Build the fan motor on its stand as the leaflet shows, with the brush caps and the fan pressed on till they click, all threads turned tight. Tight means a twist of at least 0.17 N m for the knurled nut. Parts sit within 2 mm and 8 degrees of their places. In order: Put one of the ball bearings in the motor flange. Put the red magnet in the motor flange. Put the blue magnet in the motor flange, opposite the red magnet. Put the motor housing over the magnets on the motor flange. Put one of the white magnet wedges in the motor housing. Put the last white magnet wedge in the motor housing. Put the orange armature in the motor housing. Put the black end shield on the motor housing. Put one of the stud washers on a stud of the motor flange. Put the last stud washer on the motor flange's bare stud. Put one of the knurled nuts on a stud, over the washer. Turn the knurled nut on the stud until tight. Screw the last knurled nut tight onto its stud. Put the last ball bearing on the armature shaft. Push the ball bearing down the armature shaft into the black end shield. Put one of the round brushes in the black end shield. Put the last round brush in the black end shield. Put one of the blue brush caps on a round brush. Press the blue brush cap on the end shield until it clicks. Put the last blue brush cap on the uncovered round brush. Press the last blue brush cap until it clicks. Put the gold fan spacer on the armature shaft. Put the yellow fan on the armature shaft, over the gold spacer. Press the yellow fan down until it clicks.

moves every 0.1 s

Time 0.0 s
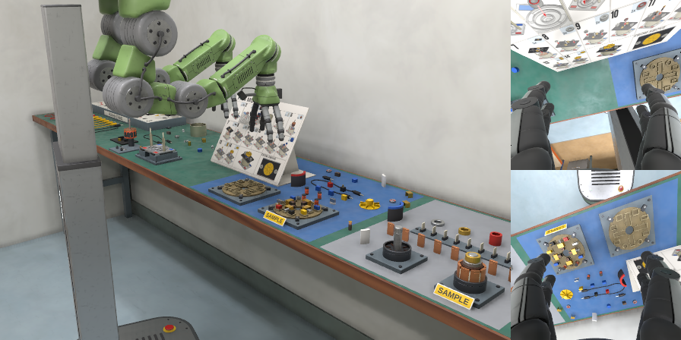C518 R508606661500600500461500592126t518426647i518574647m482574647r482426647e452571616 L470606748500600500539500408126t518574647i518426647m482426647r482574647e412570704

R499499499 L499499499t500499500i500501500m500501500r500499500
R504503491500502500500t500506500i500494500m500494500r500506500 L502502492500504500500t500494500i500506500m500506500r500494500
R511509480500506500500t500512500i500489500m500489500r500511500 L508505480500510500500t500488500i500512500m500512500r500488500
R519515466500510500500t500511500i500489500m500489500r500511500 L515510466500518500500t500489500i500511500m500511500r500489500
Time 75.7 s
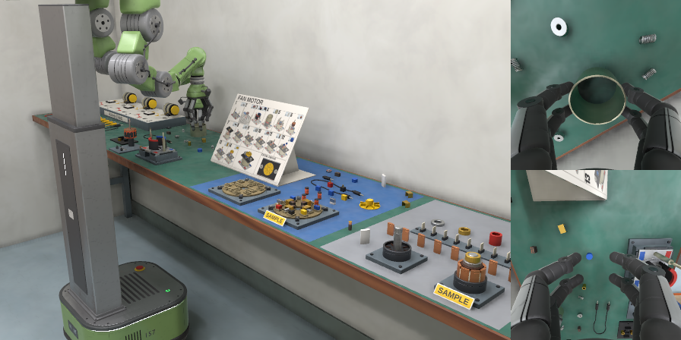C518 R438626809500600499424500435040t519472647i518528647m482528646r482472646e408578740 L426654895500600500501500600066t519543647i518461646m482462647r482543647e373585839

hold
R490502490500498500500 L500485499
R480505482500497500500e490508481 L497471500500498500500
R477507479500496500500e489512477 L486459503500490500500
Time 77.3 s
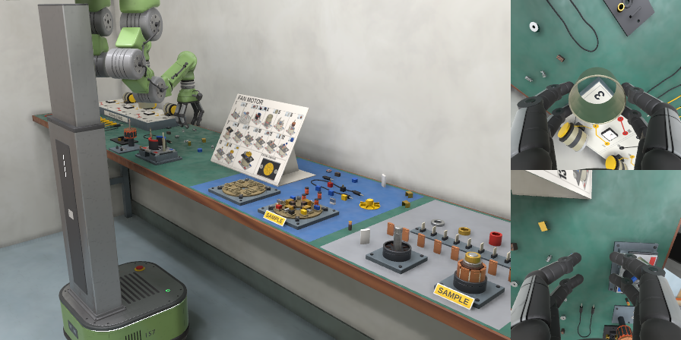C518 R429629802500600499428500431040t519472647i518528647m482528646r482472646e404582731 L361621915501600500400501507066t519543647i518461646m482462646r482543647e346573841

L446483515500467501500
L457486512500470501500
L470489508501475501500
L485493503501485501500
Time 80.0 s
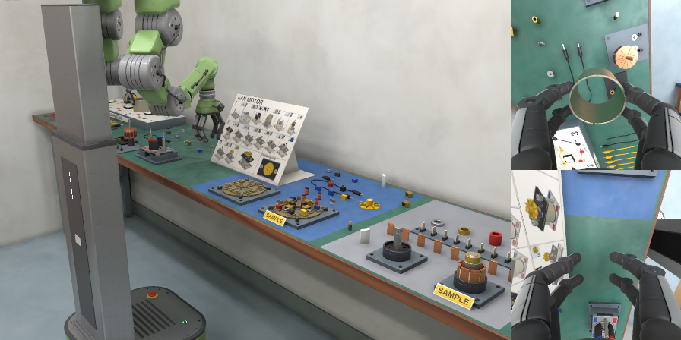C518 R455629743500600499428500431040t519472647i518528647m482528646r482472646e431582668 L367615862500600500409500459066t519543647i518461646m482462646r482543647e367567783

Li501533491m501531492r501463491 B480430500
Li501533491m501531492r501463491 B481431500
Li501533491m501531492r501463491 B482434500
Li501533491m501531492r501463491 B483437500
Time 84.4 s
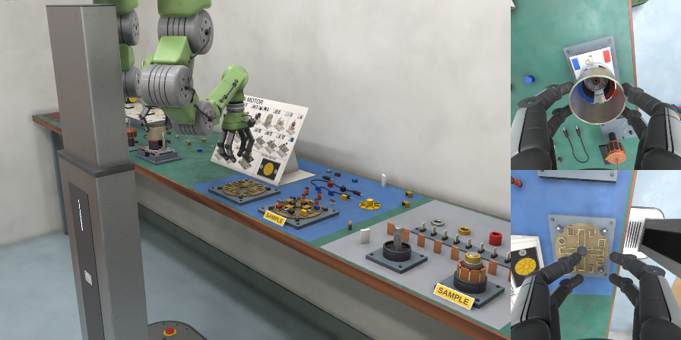C518 R483629678500600499428500430040t519472647i518528647m482528646r482472646e458582607 L394632797500600500409500459066t519543647i518461646m482462646r482543647e394575720

Li502533491m502532492r502464491
L500499498i502533491m502532492r502464491
Li502533491m502531492r502464491
Li502533491m503531492r502464491
L500498499i502533491m503531492r502463491
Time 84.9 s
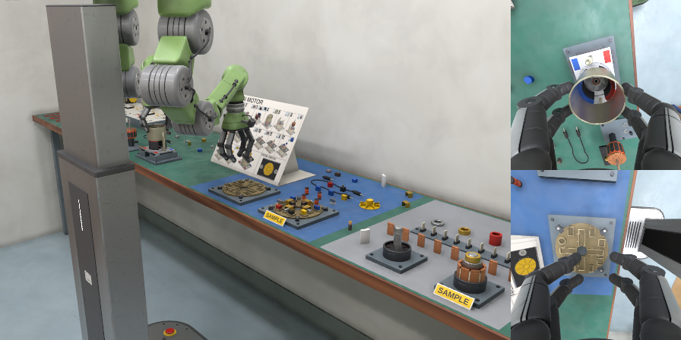C518 R483629678500600499428500430040t519472647i518528647m482528646r482472646e458582607 L395632797500600500409500459066t519543647i518461646m482462646r482543647e394575720

L500503499i503533491m503531492r503463491
L500508499i503533491m503531492r503464491
L500511499i503533491m503532492r503464491
L500512498i503533491m503531492r503464491
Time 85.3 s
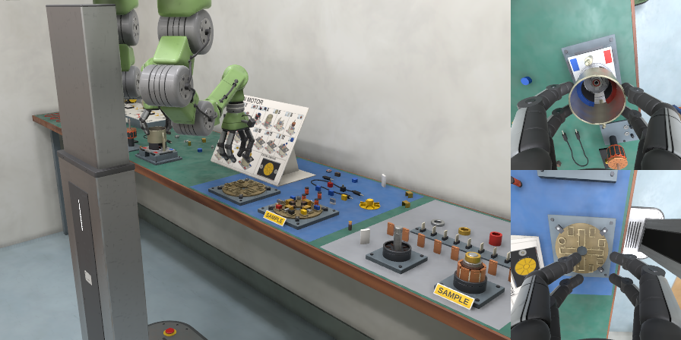C518 R483629678500600499428500430040t519472647i518528647m482528646r482472646e458582607 L395636797499600500409499459066t519543647i518461646m482462646r482543647e394577720

L500512498i503533491m503531492r503464491
L500512498i503533491m503531492r503464491
L500511499i503533491m503531492r503464491
L500509499i503533491m503531492r503464491
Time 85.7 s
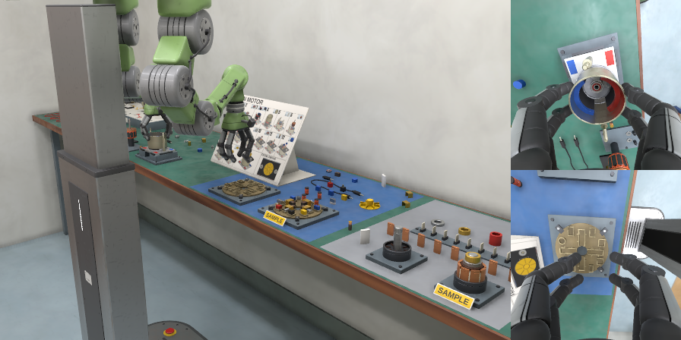C518 R483629678500600499428500430040t519472647i518528647m482528646r482472646e458582607 L395642797500600500409500459066t519543647i518461646m482462646r482543647e394579720

L499505499i503533491m503531492r503463491
Li503533491m503531492r503463491
Li503533491m503531492r503464491
Li503533491m503532492r503464491
L500499498t499483498i502529493m502527494r502469493
Lt499493500i501512499m501512499r501486499
Lt500501500i500499500m500499500r500500501
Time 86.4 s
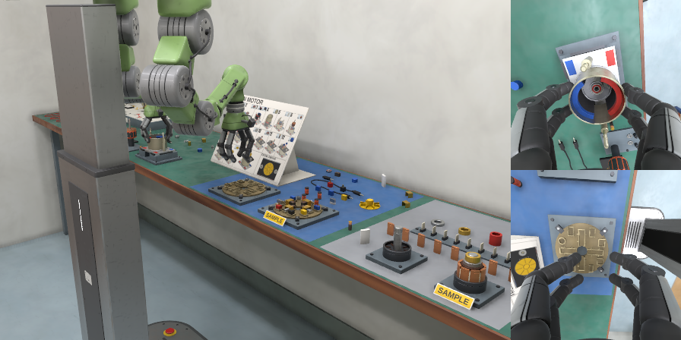C518 R483629678500600499428500430040t519472647i518528647m482528646r482472646e458582607 L395643797500600500409500458067t518544647i518460647m482461647r482543647e394579720

Lr500501500
Lt500501500i500499500m500499500r500501500
Lt500502500i500499500m500499500r500502500
Lt500504500i500497500m500497500r500503500
Li500496500m500497500r500503500
Lt500501500i500497500r500501500
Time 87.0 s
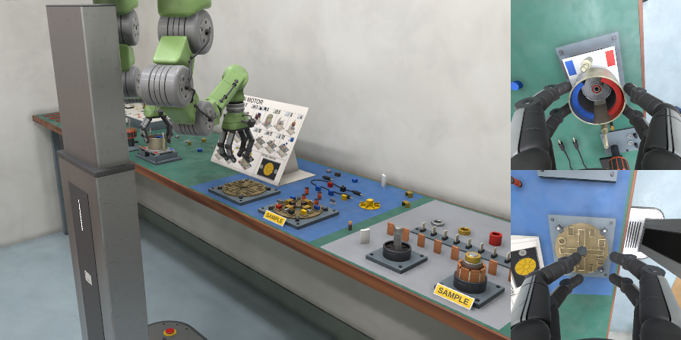C518 R483629678500600499428500430040t519472647i518528647m482528646r482472646e458582607 L395643797500600500409499458076t519548647i518456647m482457647r482548647e394579720

Lt500499500i500497500m500496500
hold
Li500498500
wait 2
R513501492500501500500 L500488499
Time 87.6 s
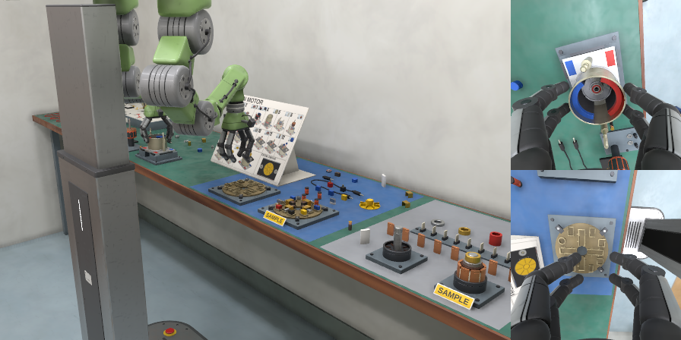C518 R484629678500600499428500430040t519472647i518528647m482528646r482472646e458582607 L395643797500600500409499459078t519547647i518453647m482453647r482548647e394579720

R528503485500503500500 L501475498t500497500i500503500m500503500r500498500
R542505478500504500500 L507462494500504500500t500492500i500508500m500508500r500492500
R551506473500504500500 L516459487500509500500t500488500i500512500m500512500r500489500
R556506470500505499500 L532470477500514500500t500489500i500512500m500512500r500489500
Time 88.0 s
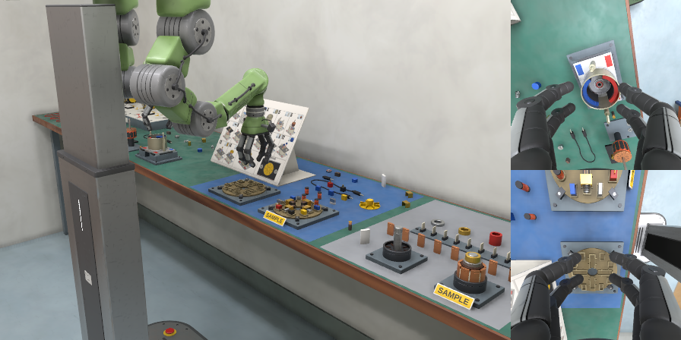C518 R502632669500600499424499435040t519472647i518528647m482528646r482472646e459582606 L399628794500600501406500466059t519538647i518462647m482462647r482539647e395575718

R558506470500506499500 L545486469500517500500t500489500i500512500m500512500r500488500
R558506470500507499500 L552496464499520500500t500497499i500505499m500505499r500495499
R558506471500507499500 L553499464499523500500t500489498i500515497m500515497r500484497e512507476
R557506470500508499500e524498509 L553501463499526500500t500497500i500503500m500502500r500496500
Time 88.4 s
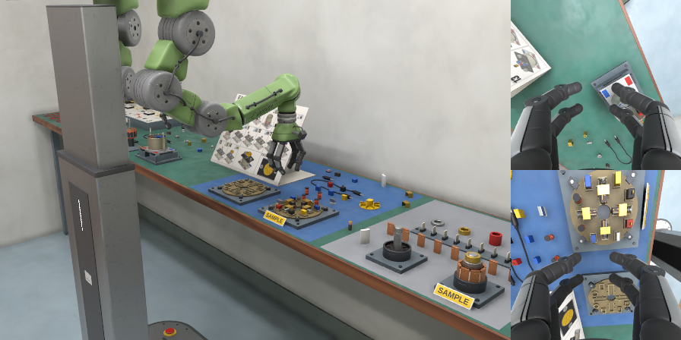C518 R524634659499600500419499441040t519472647i518528647m482528646r482472646e465583610 L418626782499600501400499491041t519530646i518472646m482472646r482529646e401576707

R555506468499508499500 L553502463499527499500t500493499i500509498m500510498r500490498
R551506462499508499500 L552500464499529499500t500502501i500496501m500496501r500503501
R545507456500508499500 L552502462499530499500i500496501
R539506449500508499500 L550501459500531500500
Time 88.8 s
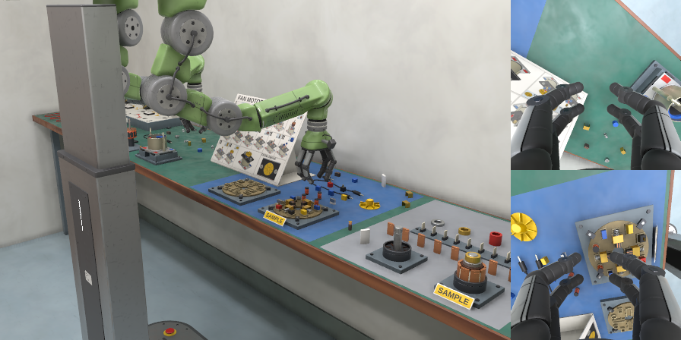C518 R547637641499600500412499452040t519472647i518528647m482528646r482472646e476582612 L443627765499600501407499537038t519527647i518473646m482473646r482527646e405577699

R533506445500508499500 L546501456500532500500
R528506442499508499500e508500494 L539501451499532499500e502508482
R524506441499508499500 L532502446499532499500
R523505440499507499500 L527502443499532499500
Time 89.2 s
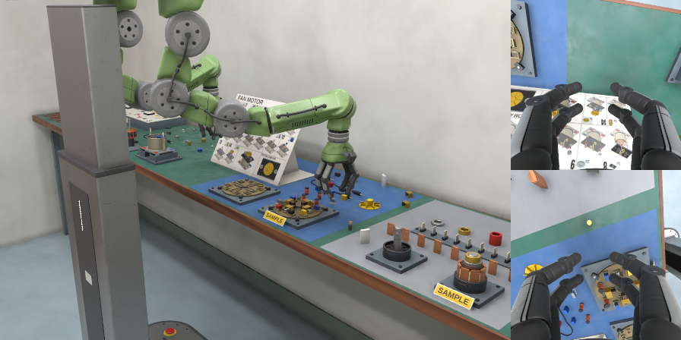C518 R560640617499600500407499463040t519472647i518528647m482528646r482472646e483582607 L459628745500600501433499574039t519528647i518472646m482472646r482528646e406580691

R522505440499507499500 L525501442499531500500
R521506441499506499500 L525501441499529500500
R520506444499505499500 L525502441499528500500
R517504455499504499500 L525503441499526499500
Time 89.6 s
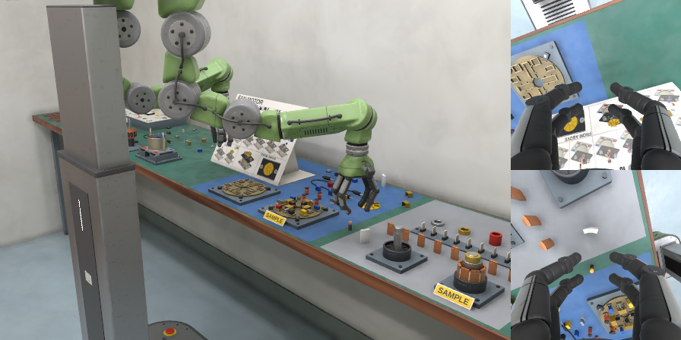C518 R569643593500600500404500471040t519472647i518528647m482528646r482472646e491581601 L470628720500600502469498595039t519528647i518472646m482472646r482528646e403581684

R511503468499503500500 L524502442499524499500
R505501484 L523502443498522500500
L522502446498519500500
R499499501500500499500 L518501456499515500500
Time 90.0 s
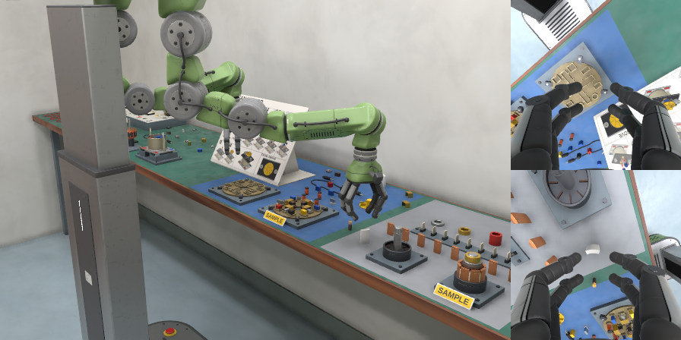C518 R571644587499600499404499472040t519472647i518528647m482528646r482472646e495580598 L480629697500600501498499600039t519528647i518472646m482472646r482528646e405581682

L512501469499512499500
L506500484499507499500
R498499500 L501500494
hold
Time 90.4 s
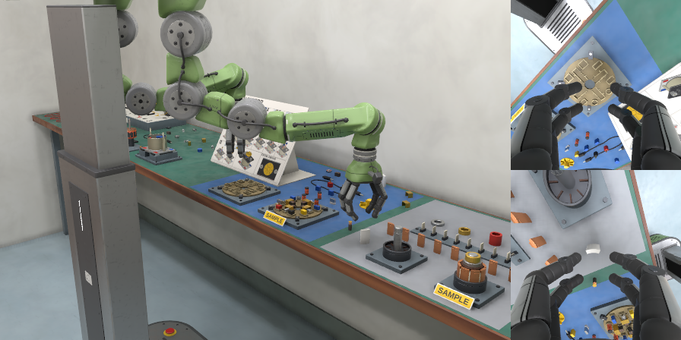C518 R571644587500600499404500472040t519472647i518528647m482528646r482472646e495580598 L482629691500600501507499600039t519528647i518472646m482472646r482528646e407581681

hold
hold
hold
L498500501
R498499501 L498500502
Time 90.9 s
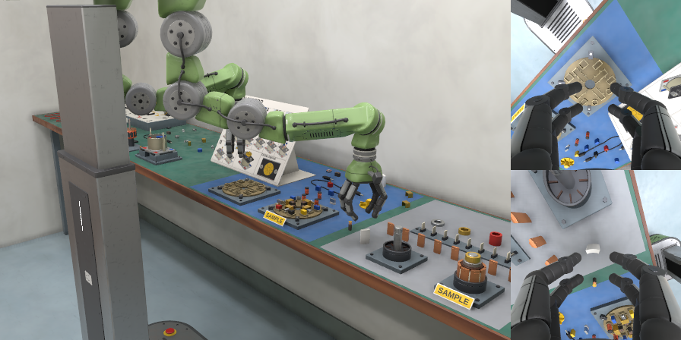C518 R571644587500600499404500473040t519472647i518528647m482528646r482472646e495580598 L482629691500600500507500600039t519528647i518472646m482472646r482528646e407581681

hold
hold
R499498500
hold
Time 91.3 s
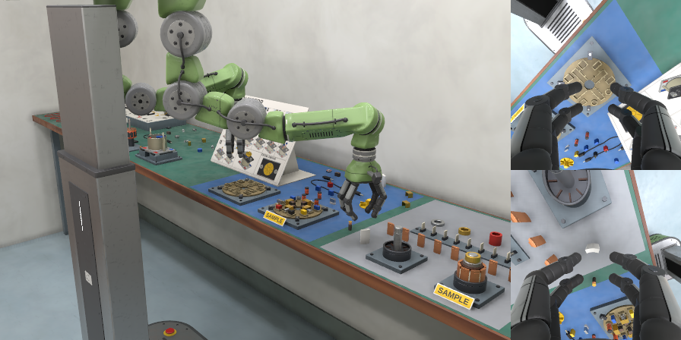C518 R571644587500600499404500473040t519472647i518528647m482528646r482472646e494580598 L482629692500600500507500600039t519528647i518472646m482472646r482528646e407581681

R500506501
R503519502
R503526503
R502524502
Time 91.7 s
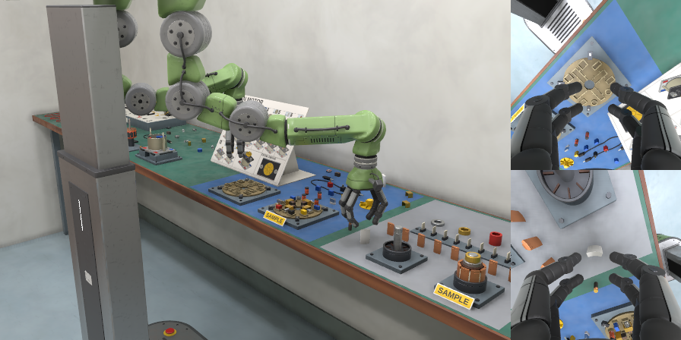C518 R572650588500600499404499472040t519472647i518528647m482528646r482472646e496582598 L482629692501600500507500600039t519528647i518472646m482472646r482528646e407581681

R499516501
R498506500
R498500500
hold
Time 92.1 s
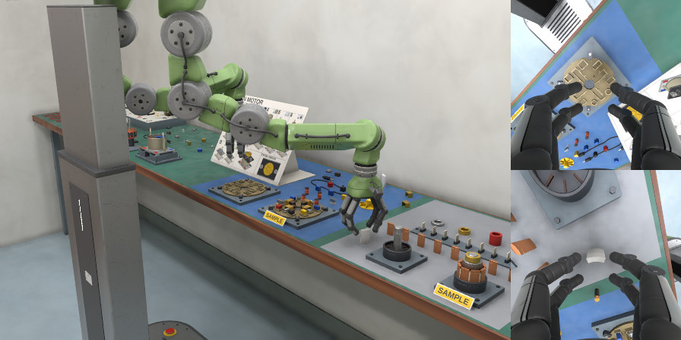C518 R572655588500600499404500473040t519472647i518528647m482528646r482472646e496584598 L482629692500600500507500600039t519528647i518472646m482472646r482528646e407581681

Rt500506500i500494500m500495500r500505500
Rt500511500i500488500m500489500r500511500
Rt500512500i500488500m500488500r500511500
Rt500502500i500497499m500497500r500502500
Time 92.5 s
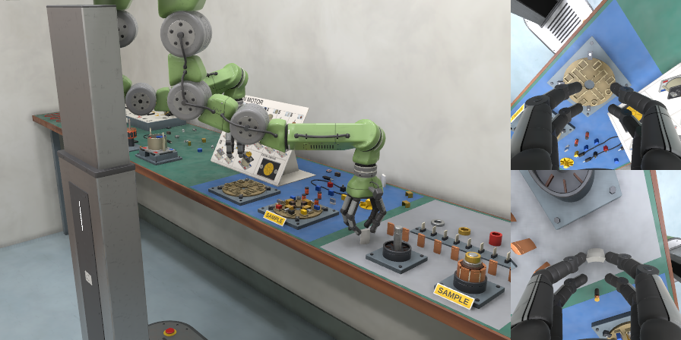C518 R572655588500600499404500473026t519480647i518521647m482521647r482479646e496584598 L482629692500600500507500600039t519528647i518472646m482472646r482528646e407581681

Rt500504498i500492497m500496498r500505498
Rt500505497i500491496m500496498r500505498
Rt500508498i500490497m500493498r500507498
R499499500m500495499
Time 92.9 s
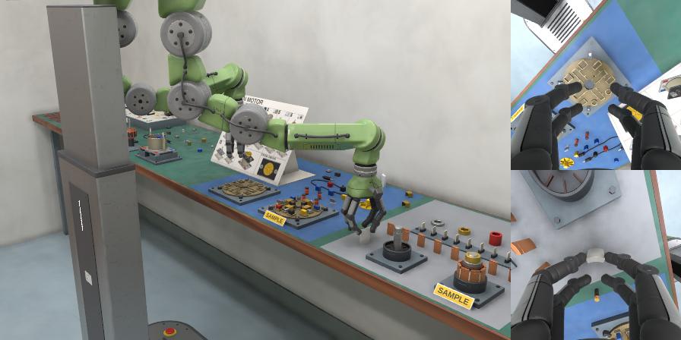C518 R572655588500600499404500473024t519480646i518520646m482514645r482486645e496584598 L482629692500600500507500600039t519528647i518472646m482472646r482528646e407581681

hold
hold
hold
R499488500
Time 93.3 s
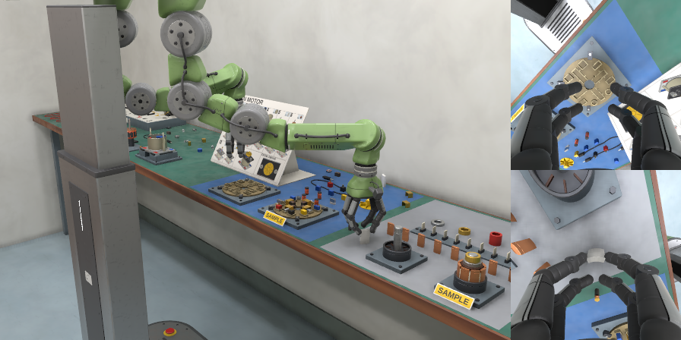C518 R572654588500600499404500473023t519481647i518520647m482512644r482488644e496584598 L482629692500600500507500600039t519528647i518472646m482472646r482528646e407581681

R499475500
R499460500
R499451500
R499447500
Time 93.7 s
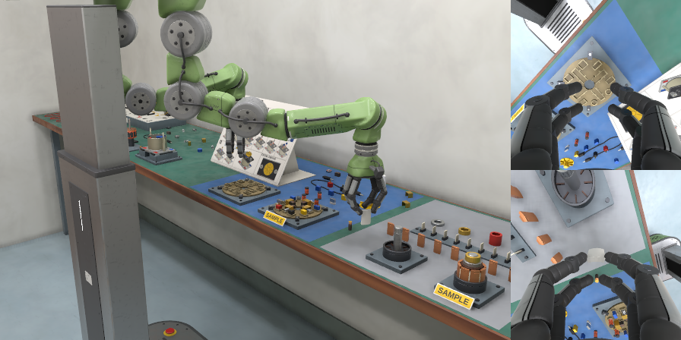C518 R572637588501600499404500472023t519481647i518520647m482511644r482488644e495579598 L482629692500600500507500600039t519528647i518472646m482472646r482528646e407581681

R499450500
R499460500
R499472500
R499485500
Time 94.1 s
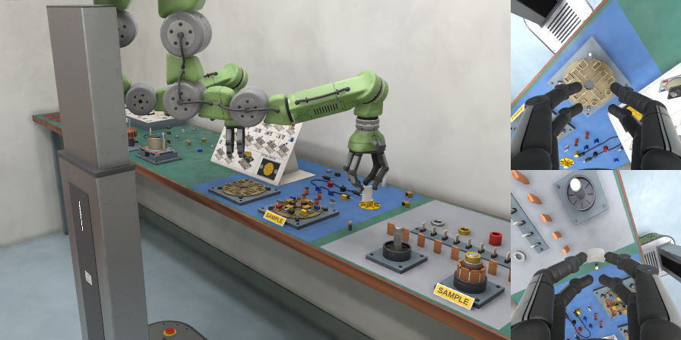C518 R573623588500600499404500472023t519481647i518520647m482511644r482488644e496572598 L482629692500600500507500600039t519528647i518472646m482472646r482528646e407581681

hold
hold
hold
B501498500
B505493500
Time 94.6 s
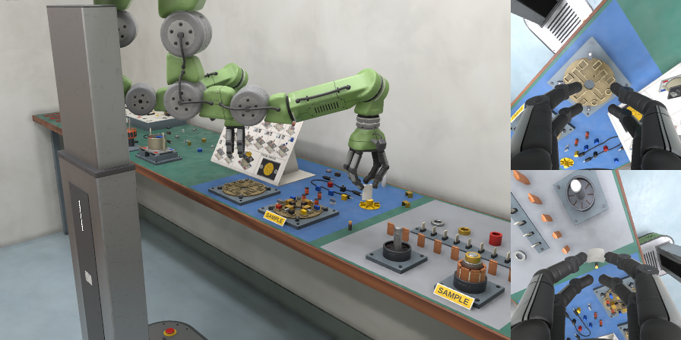C518 R573622588500600499404500473023t519481647i518520647m482511644r482488644e497571598 L482629692500600500507500600039t519528647i518472646m482472646r482528646e407581681

B512485500
B518477500
B524469500
B529462500
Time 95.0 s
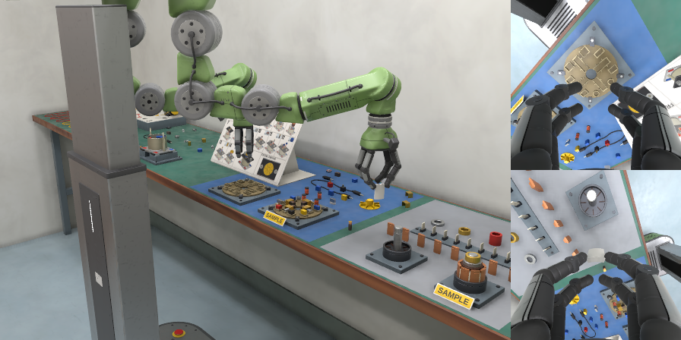C518 R580622586500600499404500472023t519481647i518520647m482511644r482488644e508572595 L490629690501600500507500600039t519528647i518472646m482472646r482528646e418581678

B534456500
B537451500
B540448501
B542445501
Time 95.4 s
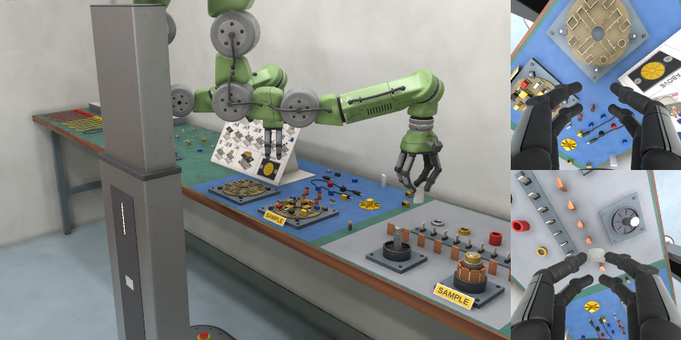C518 R608622580500600499404500472023t519481647i518520647m482511644r482488644e532571589 L518629684501600500507500600039t519528647i518472646m482472646r482528646e442581673

B542444500
B542444500
B542445500
B541447500
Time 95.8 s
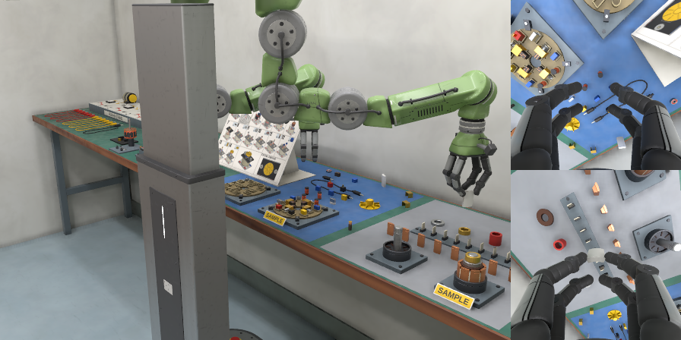C518 R634623574500600499404500472023t519481647i518520647m482511644r482488644e561571583 L543630678500600500506500600039t519528647i518472646m482472646r482528646e471581666

B538451500
B534455501
B530461500
B525467500
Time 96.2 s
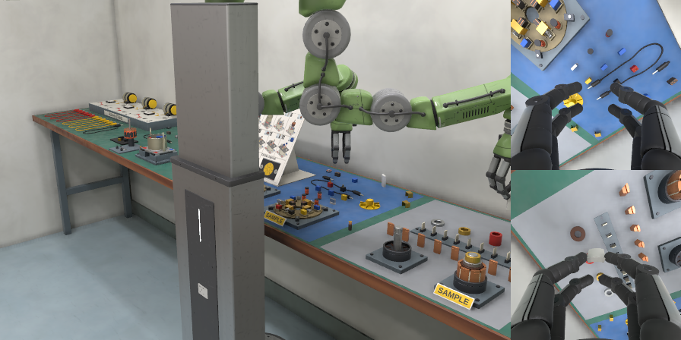C518 R661623568500600499404500472023t519481647i518520647m482511644r482488644e585571577 L571630672500600500506500600039t519528647i518472646m482472646r482528646e494581660

B519475500
B513482500
B507491500
hold
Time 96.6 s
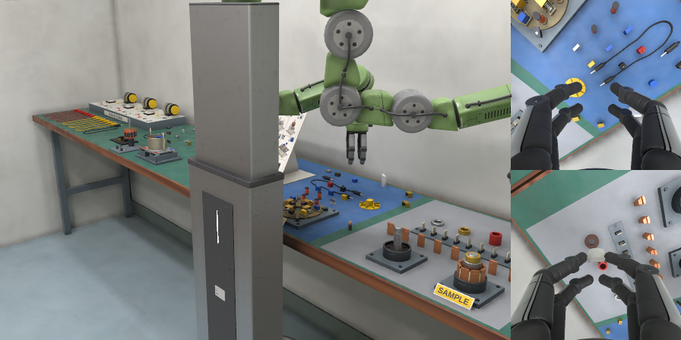C518 R671623565500600500404500472023t519481647i518520647m482511644r482488644e594571575 L580630669500600500506500600039t519528647i518472646m482472646r482528646e504581658

hold
hold
hold
hold
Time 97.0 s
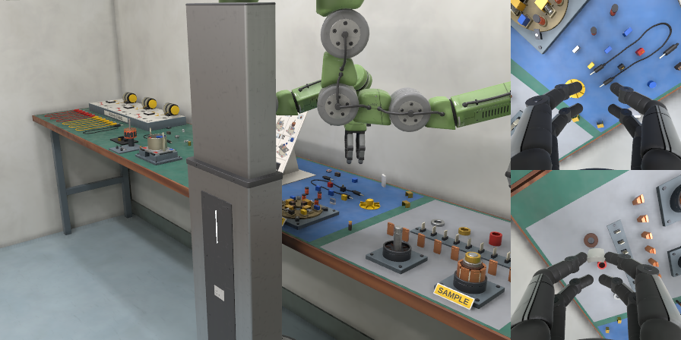C518 R670622566500600499404500472023t519481647i518520647m482511644r482488644e594571575 L579629670501600500506500600039t519528647i518472646m482472646r482528646e504581658

hold
hold
hold
hold
